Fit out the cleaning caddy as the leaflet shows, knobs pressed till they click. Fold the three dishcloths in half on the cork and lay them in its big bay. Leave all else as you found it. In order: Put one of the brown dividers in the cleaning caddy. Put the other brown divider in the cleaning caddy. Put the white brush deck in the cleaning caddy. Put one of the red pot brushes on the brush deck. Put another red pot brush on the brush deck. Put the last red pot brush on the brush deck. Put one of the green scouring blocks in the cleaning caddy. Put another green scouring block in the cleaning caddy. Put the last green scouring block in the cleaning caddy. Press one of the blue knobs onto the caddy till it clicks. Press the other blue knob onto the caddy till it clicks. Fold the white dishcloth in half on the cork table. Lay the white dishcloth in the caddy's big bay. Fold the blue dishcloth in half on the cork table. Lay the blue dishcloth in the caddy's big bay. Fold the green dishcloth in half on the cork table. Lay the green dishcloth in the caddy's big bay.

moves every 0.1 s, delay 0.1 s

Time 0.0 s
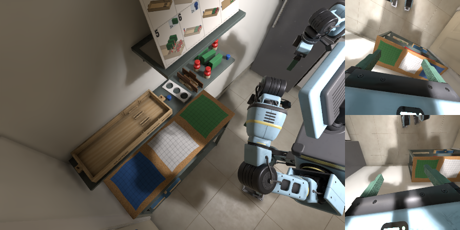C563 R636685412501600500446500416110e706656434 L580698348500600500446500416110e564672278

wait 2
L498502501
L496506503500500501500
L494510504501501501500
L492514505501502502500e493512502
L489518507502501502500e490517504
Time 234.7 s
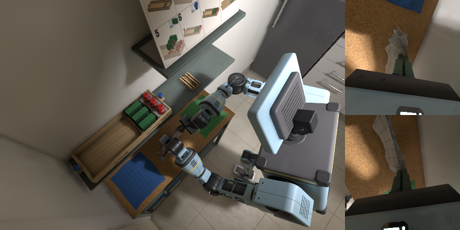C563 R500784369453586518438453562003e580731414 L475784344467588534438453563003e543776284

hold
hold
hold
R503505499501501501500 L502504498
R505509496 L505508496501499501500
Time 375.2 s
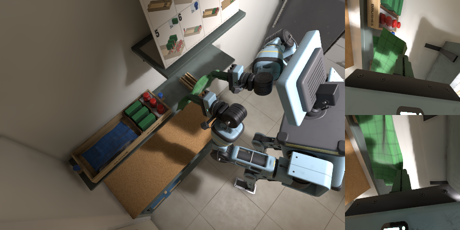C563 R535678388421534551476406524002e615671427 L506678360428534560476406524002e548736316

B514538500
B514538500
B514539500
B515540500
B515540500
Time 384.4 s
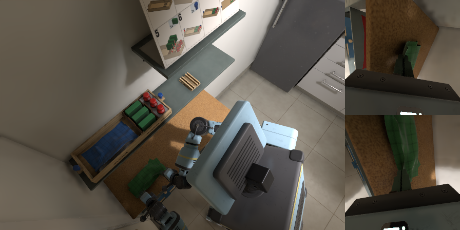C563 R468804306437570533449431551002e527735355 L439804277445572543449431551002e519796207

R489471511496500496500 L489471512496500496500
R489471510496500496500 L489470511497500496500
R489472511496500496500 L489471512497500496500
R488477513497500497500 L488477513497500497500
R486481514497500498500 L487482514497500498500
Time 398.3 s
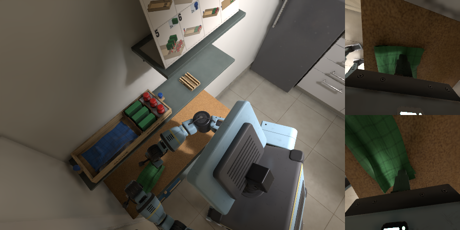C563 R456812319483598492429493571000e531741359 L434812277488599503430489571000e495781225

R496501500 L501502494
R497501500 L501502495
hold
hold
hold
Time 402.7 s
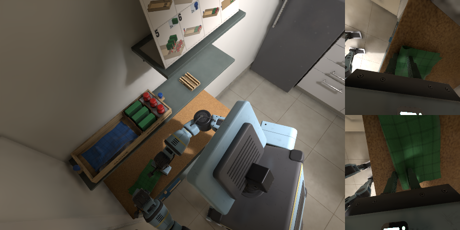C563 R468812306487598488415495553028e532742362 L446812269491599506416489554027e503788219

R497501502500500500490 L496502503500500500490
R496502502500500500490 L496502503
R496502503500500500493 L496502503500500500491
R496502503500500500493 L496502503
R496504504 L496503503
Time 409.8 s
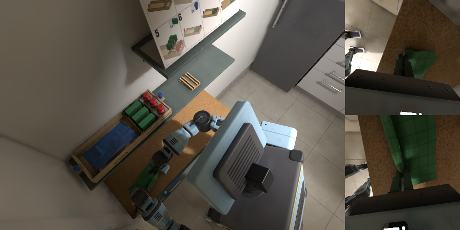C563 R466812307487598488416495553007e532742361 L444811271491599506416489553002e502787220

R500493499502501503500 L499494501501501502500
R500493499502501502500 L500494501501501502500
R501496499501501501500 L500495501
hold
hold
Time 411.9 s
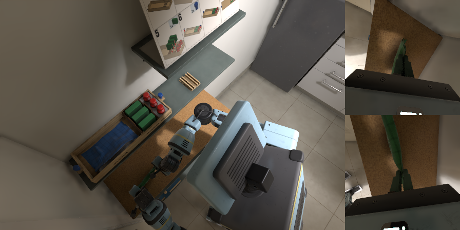C563 R463788309454588511429456555007e531728366 L437788276463590523429456555002e499785218

R499487501503503505500 L496487504503503505500
R500487500503503504500 L496486503503502506500
R500487500503503504500 L496486503503502506500
R500486500504504504500 L497487503503503505500
R501487499504504504500 L497487503503504504500
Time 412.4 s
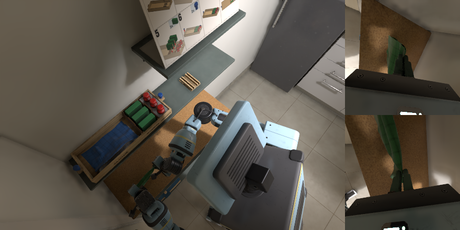C563 R463781309448583519436447556007e530725365 L435781278455584529436447556002e498785217

R501487499504504504500 L496487503503504504500
R501487499504504504500 L496487503503504504500
R501488499503504504500 L497488503503503504500
R501493500502502502500 L499492502502502503500
hold
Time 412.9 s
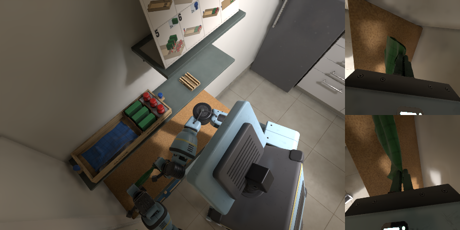C563 R463775309444578527444440557007e528721362 L434774279452580536444440557002e497784217

R500500500
hold
hold
hold
hold
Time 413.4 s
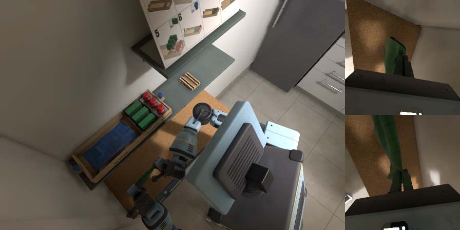C563 R463775309444578527443440557007e528721362 L434775279452580536444440557002e497784217

hold
hold
hold
hold
hold
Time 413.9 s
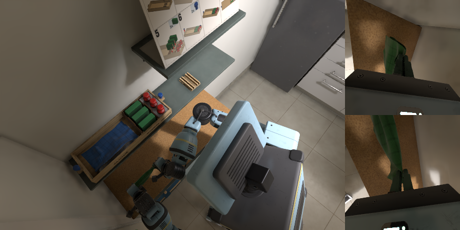C563 R463775309444578527443440557007e528721362 L434775279452580536444440557002e497784217

hold
hold
hold
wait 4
R501486503503500504500 L500486503504499504500
R501471507507500507500e500479501 L500471506507499507500e499499507
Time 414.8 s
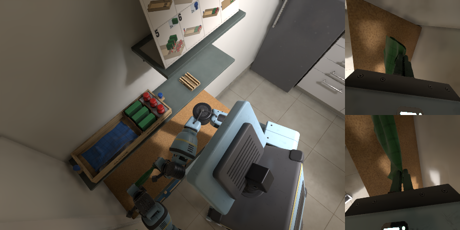C563 R463773309442577528445438556007e528720362 L433773280450578538445438555002e497784217

R502465508509501508500 L501465508508499509500e498497509
R502466508508501508500 L502466508507499509500e498497508
R501466508508500508500 L501466508507499509500
R501466508508500508500 L501466508508499509500
R501469506507500507500 L501469506507499507500
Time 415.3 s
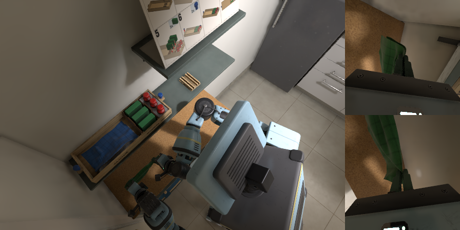C563 R464754313432562539456423545006e529708363 L434754284438563547455422545002e495782221

R502473505505500505500 L501472505505499505500
R501474505504500504500 L501474505504500505500
R501474505504501504495 L502475505504500505500
R502474504505501504500 L502475505504500504500e494493511
R502475504505500504500 L501474504504500504500e494492512
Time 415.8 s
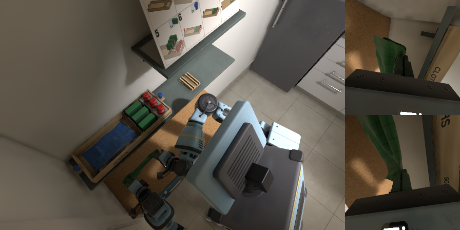C563 R465739316427552545463415538002e531700363 L435739287432553551462415538002e491778225

R501474505504500504500e507476500 L501474504504500504500
R501473505504500504500e509469498 L501473505504500504500
R500471504503500503500e509474499 L500471504504500503500
R499468503502500502500e508481500 L499468503503500502500
R498466503502500502500e508483500 L498466503502500502500
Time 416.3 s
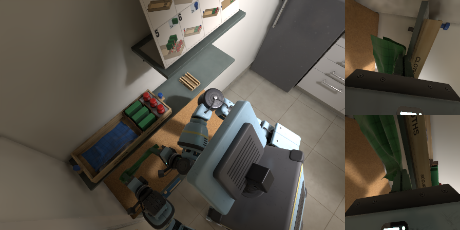C563 R465724318424545547468411533002e535688363 L435724289429545554468411532002e486770231

R498466503502500502500 L497466503502500502500
R498466503502500502500 L497466503502500502500
R498466503502500502500 L498466502502500502500
R498466503502500502500 L498466503502500502500
R498466503502500502500 L498466503502500502500
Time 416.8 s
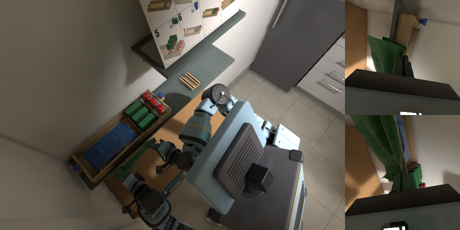C563 R464706320423540549471409529002e539679362 L434705290428541556471409529002e479757237

R498466503502500502500 L498466503502500502500e492474512
R498466503502500503500 L498466503502500503500e493473511
R498466503502500503500e505491498 L498466503502500503500e493474509
R498466503502500502500e504492497 L498466502502500502500e494473508
R498466503502500502500 L498466502502500502500
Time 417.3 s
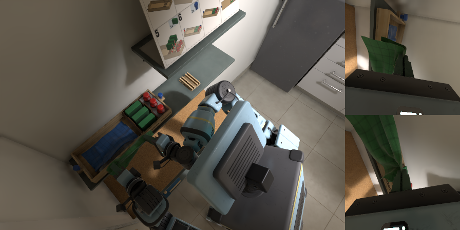C563 R462687321421536550475407526002e543673361 L433687292426536557474407526002e475742242

R497468503502500502500 L496468503502500502500
R489480505 L489481506
R480493508499500499500 L480494508499500499500
R475501510498500498500 L475501510498500498500
R475502510498500498500 L475500510499501498500
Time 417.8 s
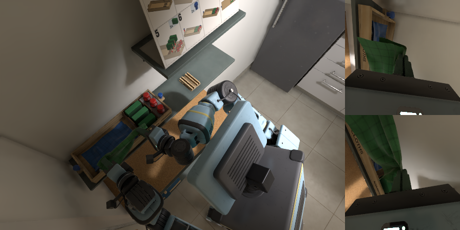C563 R455678325421536550474407527002e542672359 L425678295427537557474407526002e473732244

R476501510498500498500 L476500509499501498500
R477500509 L476500509498500498500
R476500509499500499500 L476501509498500499500
R476501510498500498500 L476501509498500499500
R476501510498499498500 L476500509499500498500
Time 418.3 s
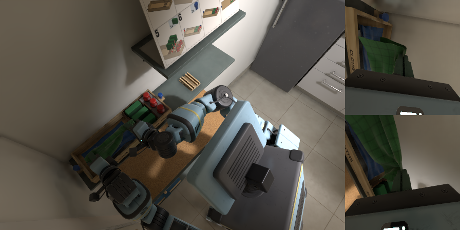C563 R442679330423541549471409530002e538675355 L412679300428541556471409529002e472726244

R477500509498499499500 L478500510499501498500
R482502509498500498500 L482503510498501498500
R486505510497500498500 L485504510497500498500
R487506510497500498500 L487505511497500498500
R488505511498500498500 L488505511498500498500
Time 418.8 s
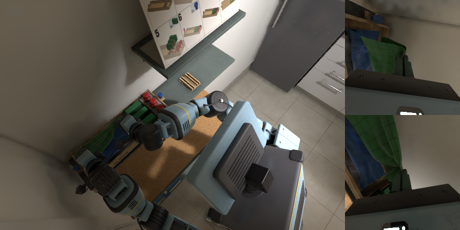C563 R432681335424546547467412534002e534678351 L402680306431547555467412534002e472718245

R488506510498500498500 L488506510498500498500
R488506510497500497500 L488506510497500497500
R487506510497500497500 L488506510497500497500
R488505511498500498500 L488506510498500498500
R488506510498500498500 L488505510498500498500
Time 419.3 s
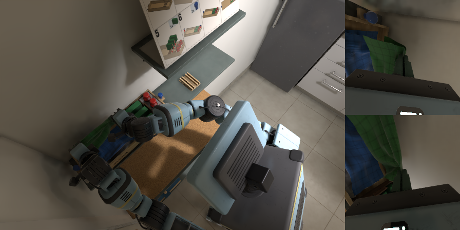C563 R425684341427551544463415538002e531681347 L395684311433553553463415537002e474710248

R489506509497500498500 L489505510498500498500
R493503505 L493503506498500499500
hold
R500499500500500499500
hold
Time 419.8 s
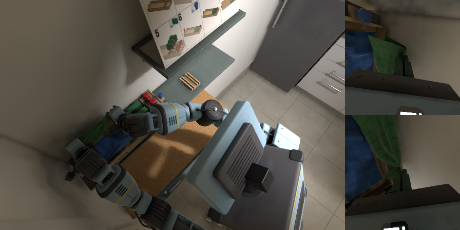C563 R422685343428554543461417540002e530683343 L392685314434555552461417539002e476704249

hold
hold
hold
hold
hold
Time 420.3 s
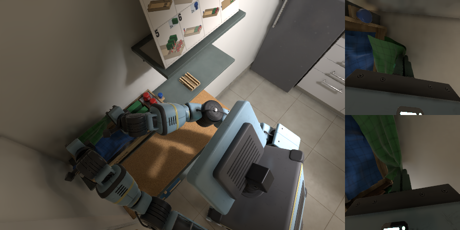C563 R422685343428555543461417540002e530683343 L392685314434555552461417539002e475704249

L500500500500500499500
hold
hold
hold
hold
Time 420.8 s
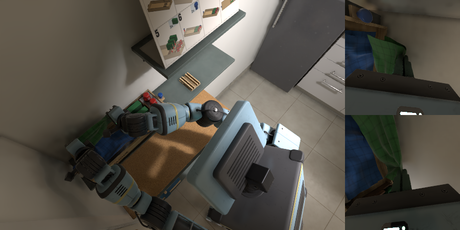C563 R422685343428555543461417540002e530683343 L392685314435556552460417539002e476703249

hold
hold
hold
hold
hold
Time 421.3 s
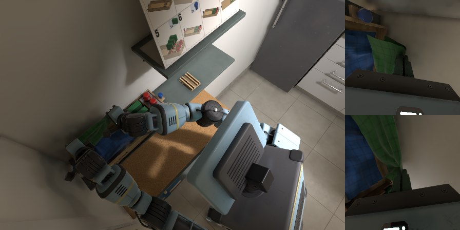C563 R422685343428555543461417540002e530683343 L392685314435556552460417539002e476703249

hold
hold
hold
hold
hold
